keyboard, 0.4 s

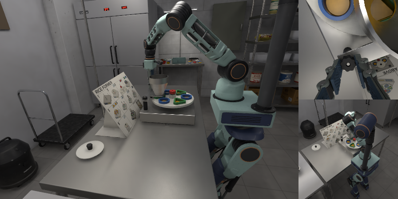R -4 335 1083, -1 100 0, -33 0 -95, 29. Base. Camera 502, -2 38 92, 100 6 0

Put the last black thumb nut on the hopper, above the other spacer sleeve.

> z15
